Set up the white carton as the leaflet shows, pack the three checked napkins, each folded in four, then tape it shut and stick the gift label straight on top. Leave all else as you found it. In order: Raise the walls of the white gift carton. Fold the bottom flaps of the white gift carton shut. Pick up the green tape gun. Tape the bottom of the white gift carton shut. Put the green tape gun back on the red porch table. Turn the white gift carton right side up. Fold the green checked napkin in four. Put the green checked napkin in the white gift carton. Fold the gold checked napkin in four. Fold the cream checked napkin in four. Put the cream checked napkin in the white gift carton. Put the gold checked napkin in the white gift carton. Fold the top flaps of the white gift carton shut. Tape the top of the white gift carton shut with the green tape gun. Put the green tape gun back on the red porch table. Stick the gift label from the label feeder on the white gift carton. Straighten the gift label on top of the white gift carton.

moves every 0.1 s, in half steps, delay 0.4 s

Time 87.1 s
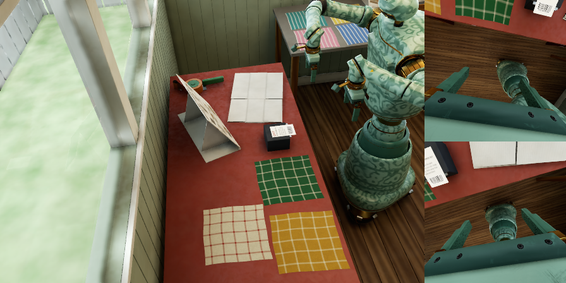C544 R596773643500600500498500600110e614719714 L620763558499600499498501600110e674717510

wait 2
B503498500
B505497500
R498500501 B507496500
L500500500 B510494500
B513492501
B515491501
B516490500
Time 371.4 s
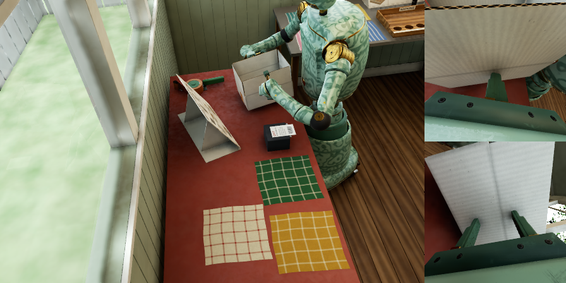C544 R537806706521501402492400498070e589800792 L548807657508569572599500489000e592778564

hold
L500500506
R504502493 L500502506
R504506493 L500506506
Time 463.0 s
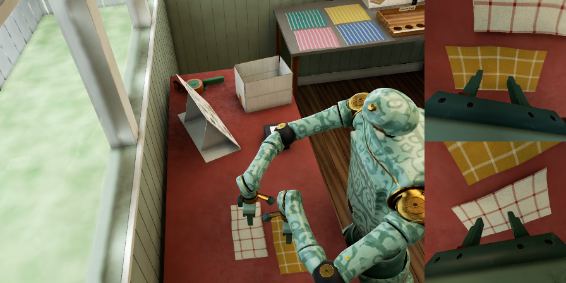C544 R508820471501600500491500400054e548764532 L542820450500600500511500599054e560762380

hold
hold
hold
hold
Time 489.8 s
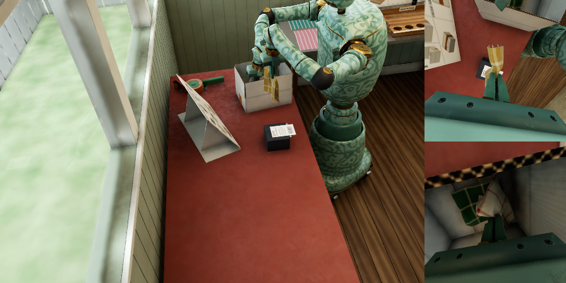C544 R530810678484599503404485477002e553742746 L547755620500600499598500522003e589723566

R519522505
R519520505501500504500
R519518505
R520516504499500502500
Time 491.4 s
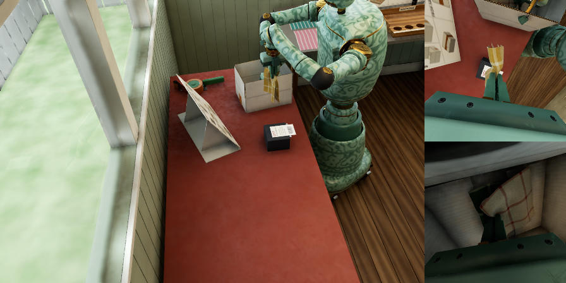C544 R546826681476597501405477478002e554751750 L547755620500600499598500522003e589723566

R480470496501500498500
R479470494
R481470495501500498500
R483470495501500498500
R481470495501500498500
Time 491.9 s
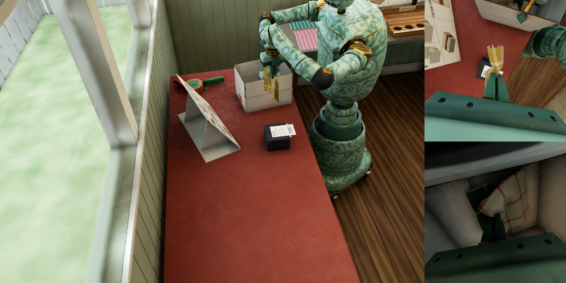C544 R543823681476597502405477477002e554749750 L547755620500600499598500522003e589723566

R481470495501500498500
R481470495501500498500
R483472495501500498500
R483472495
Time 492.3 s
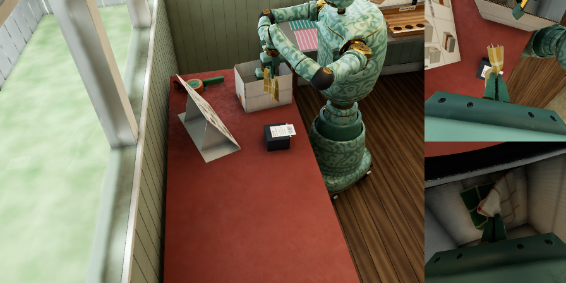C544 R539816680478597502405479477002e554745749 L547755620500600499598500522003e589723566

R480470496501500498500
R480470496
R483472495501500498500
R483472495
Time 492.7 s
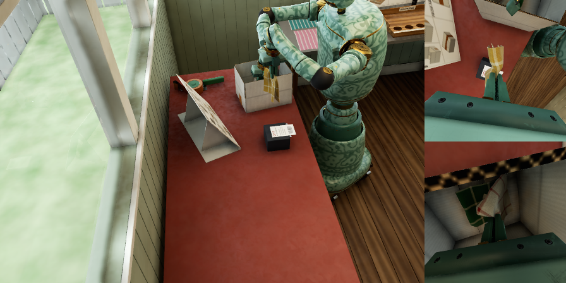C544 R534810679479598503405481477002e553742748 L547755620500600499598500522003e589723566

R480470496501500498500
R480472496
R483472495499500498500
R483472495
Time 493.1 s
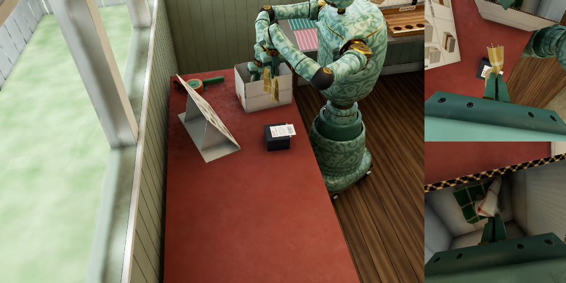C544 R530804678481598503404482477002e553738747 L547755620500600499598500522003e589723566

R483472495501500498500
R483472495
R481472495
R482474497500500500500
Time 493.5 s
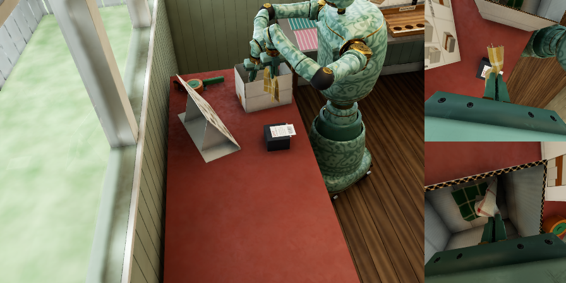C544 R525798677483598503404484477002e553735745 L547755620500600499598500522003e589723566

R484478498
R485480496
R485480496
R492486498
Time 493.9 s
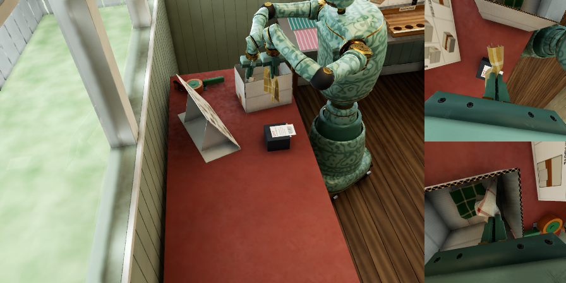C544 R521792675484599504404485476002e553733742 L547755620500600499598500522003e589723566

R498494499
hold
hold
hold
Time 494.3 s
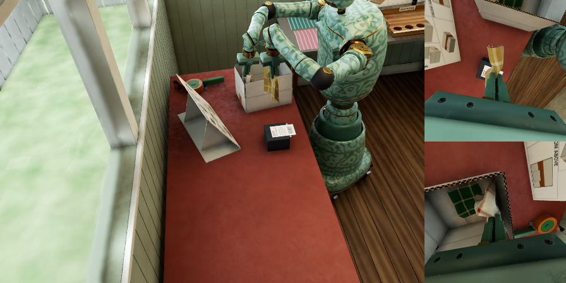C544 R518788675484599504404485476002e554731740 L547755620500600499598500522003e589723566

hold
hold
hold
hold
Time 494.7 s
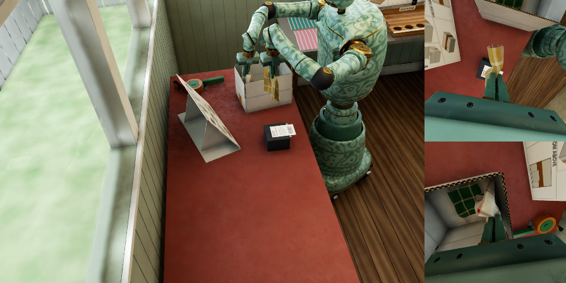C544 R517788675484599504404485476002e554730740 L547755620500600499598500522003e589723566

hold
hold
R499512502499504502500
R498524501497508503500
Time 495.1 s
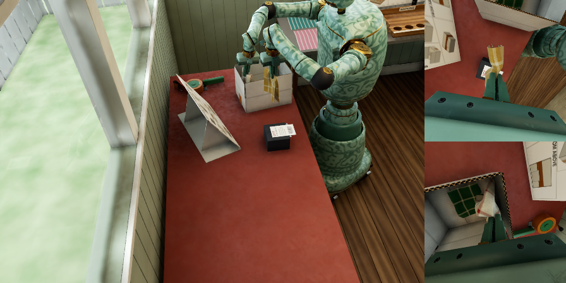C544 R517788675484599504404485477002e554731740 L547755620500600499598500522003e589723566

R496530499497508503500
R498528499499506504500
R504524501499506504500
R510522503497506503500
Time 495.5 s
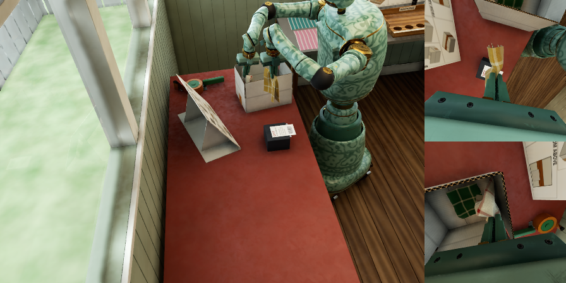C544 R517790675483599504404484479002e554731740 L547755620500600499598500522003e589723566

R512520503496508505500
R512518503496506505500
R517514505499504504500
R523510507
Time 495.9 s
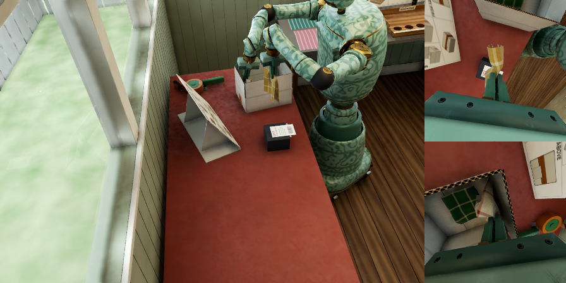C544 R517796675481598503403482484002e553735741 L547755620500600499598500522003e589723566

R526508505500502500500
R527508506
R527508506499502502500
R527508508499502502500
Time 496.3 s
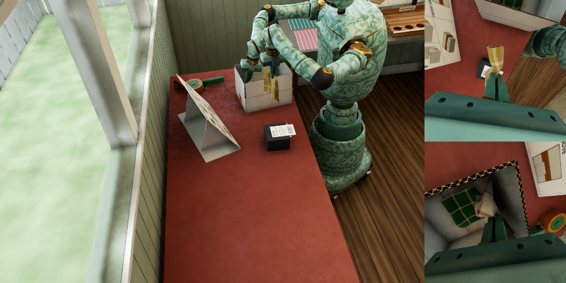C544 R520800676478597502403478488002e553736743 L547755620500600499598500522003e589723566

R523512507
R520516504
R518520503501500498500
R517520505
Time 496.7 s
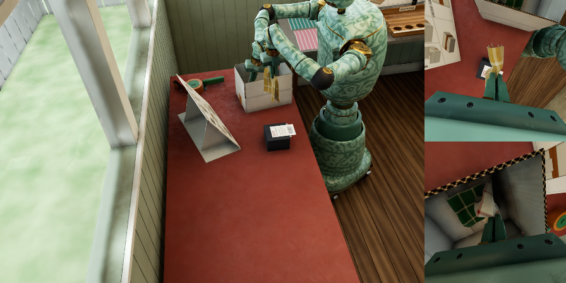C544 R526802677477597502403477489002e553736746 L547755620500600499598500522003e589723566

R519518505
R519518505
R518518503501500498500
R518518503
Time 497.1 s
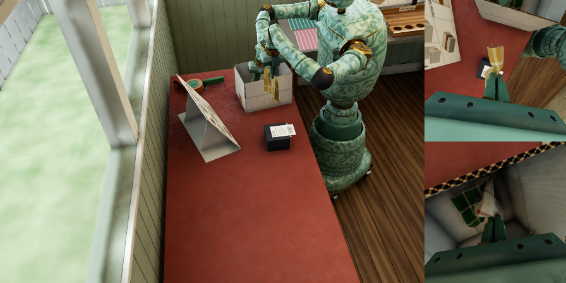C544 R531806678477597502403478489002e553738747 L547755620500600499598500522003e589723566

R520520504501500498500
R519520505501500498500
R519518505501500498500
R519518505
